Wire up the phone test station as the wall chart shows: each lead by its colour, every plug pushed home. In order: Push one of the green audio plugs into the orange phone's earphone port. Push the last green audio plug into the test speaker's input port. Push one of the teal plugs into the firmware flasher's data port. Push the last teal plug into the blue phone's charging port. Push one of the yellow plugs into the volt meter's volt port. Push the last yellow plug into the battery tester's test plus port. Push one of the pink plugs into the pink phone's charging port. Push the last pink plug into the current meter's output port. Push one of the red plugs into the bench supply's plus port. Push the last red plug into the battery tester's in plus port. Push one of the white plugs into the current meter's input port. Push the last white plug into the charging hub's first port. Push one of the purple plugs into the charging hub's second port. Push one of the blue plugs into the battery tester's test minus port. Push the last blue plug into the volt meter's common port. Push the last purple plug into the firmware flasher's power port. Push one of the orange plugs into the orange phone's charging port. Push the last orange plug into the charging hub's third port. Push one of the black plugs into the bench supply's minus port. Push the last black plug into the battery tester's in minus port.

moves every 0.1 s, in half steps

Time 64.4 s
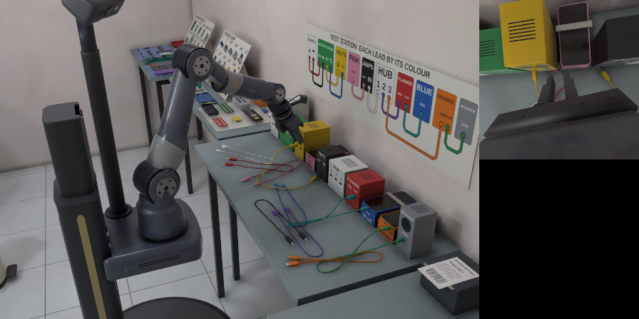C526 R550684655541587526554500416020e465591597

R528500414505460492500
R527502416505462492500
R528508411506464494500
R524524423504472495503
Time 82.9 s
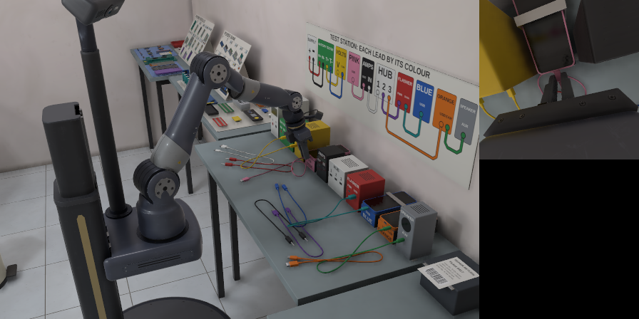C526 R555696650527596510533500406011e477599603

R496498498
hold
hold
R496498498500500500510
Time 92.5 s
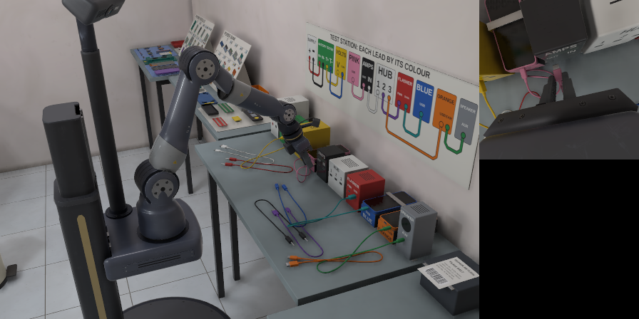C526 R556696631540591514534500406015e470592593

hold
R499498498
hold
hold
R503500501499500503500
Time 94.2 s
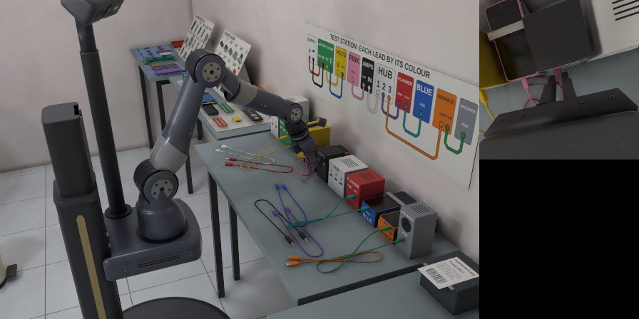C526 R560696633538591514533500406015e474595595

R505498501
R496500498
hold
R496498498
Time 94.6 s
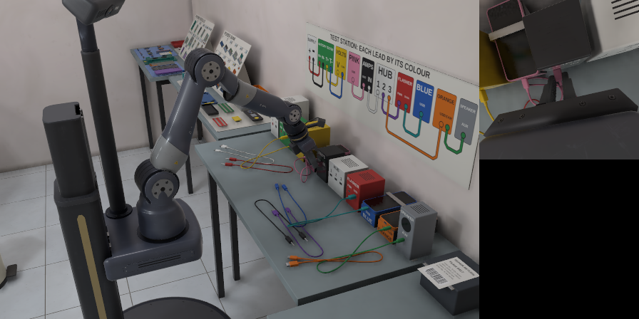C526 R560696633540590515533500406015e473594594

R496498498
hold
R496498498500500500510
R496498498498500501507
hold
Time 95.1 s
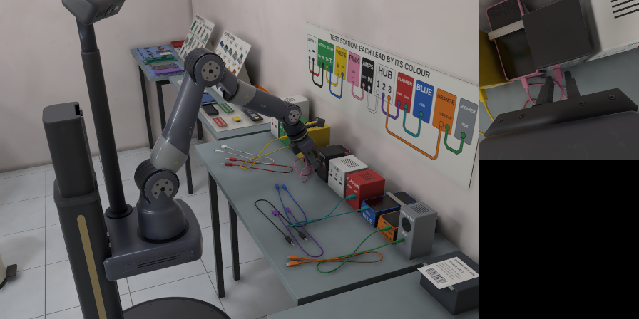C526 R560696633540591514533500406024e473594594

hold
R499496498
R496482498
R490466499
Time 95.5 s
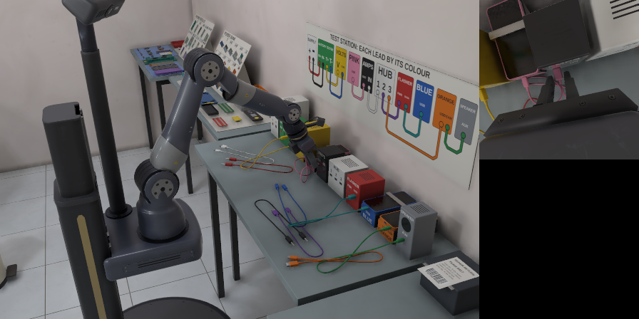C526 R560695633540591514533500406022e472593594

R474448506502494499500
R456440517500486500500
R441458526500468500500
R433482533501452502500
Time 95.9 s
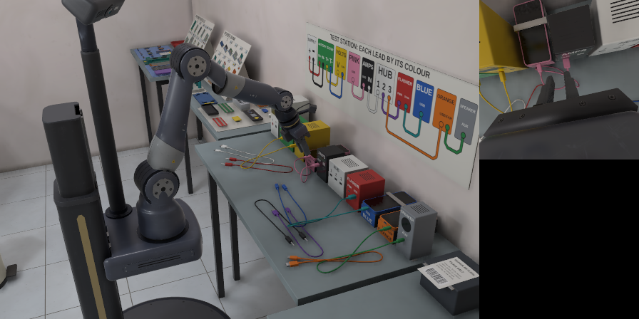C526 R551684636538590519545500411022e463589591

R439496534501444502500
R441500533500442500500
R442500532500440500500
R444500531498438501500
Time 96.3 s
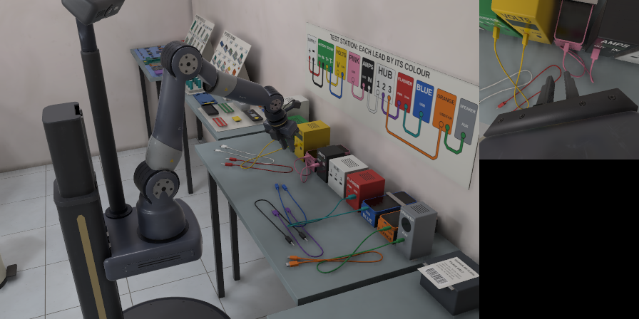C526 R538684644527590533579500438022e458587589

R449500531499438503500
R449500531501438502500
R447500529500436500500
R449498528500438500500
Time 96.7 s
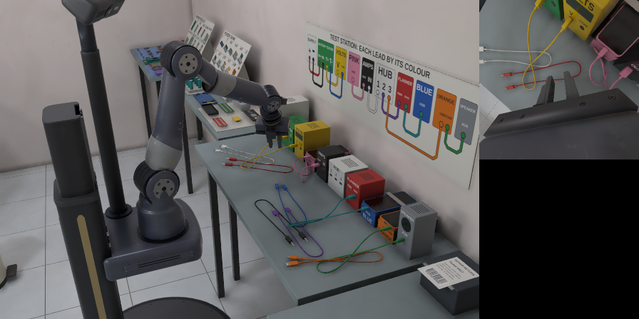C526 R527684651509591541598500480022e458587590

R449498528501436502500
R449500528501436502500
R449500528500438500500
R447500529500438500500
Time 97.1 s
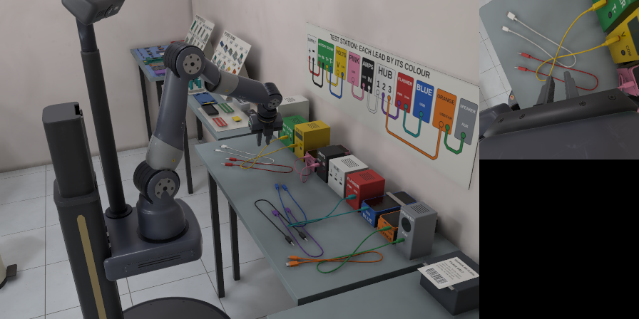C526 R515684657489591541596500528022e460588593

R447498532500438500500
R447500532499438503500
R446498530499440503500
R442500532500440500500
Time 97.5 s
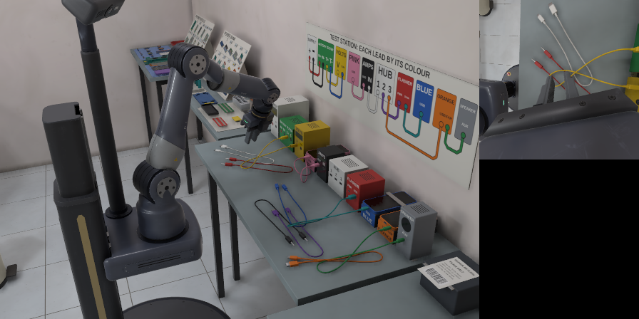C526 R504684665471591531573500568022e462590599

R437504535500442500500
R437514535501448502500
R449534528501464502500
R465554519500484500500
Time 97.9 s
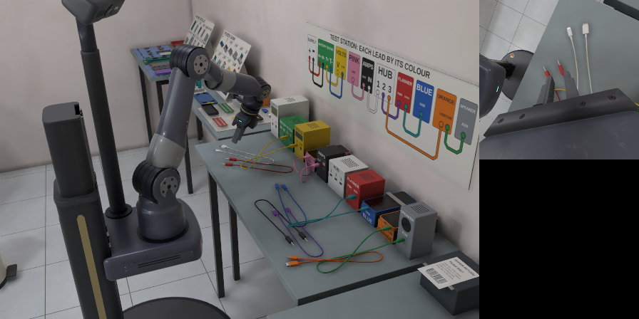C526 R491688672462591518544500590022e462593607

R482550509
R494532501
R501514497
R501504497
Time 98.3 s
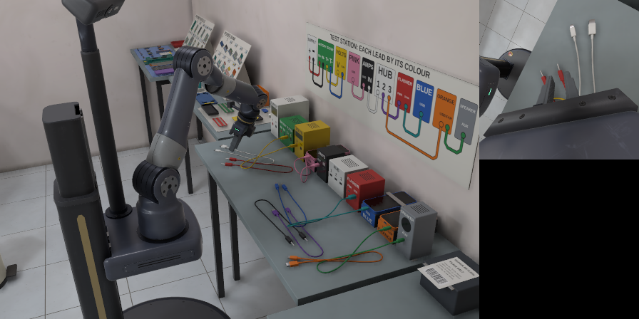C526 R489696674461591517542500591022e464595610

hold
R499498498500498500500
hold
hold
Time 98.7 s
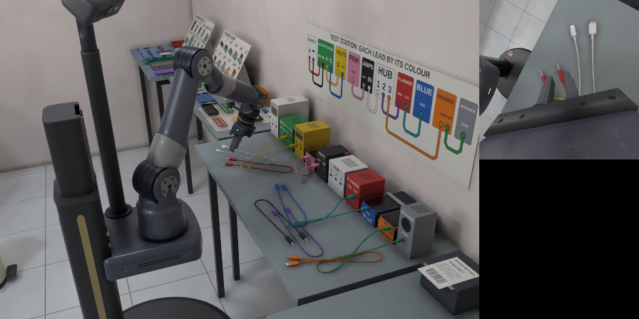C526 R489696674461591517541500591022e464595610

R499510498
R499524498500498500500
R499534498500494500500
R499538498501492502500
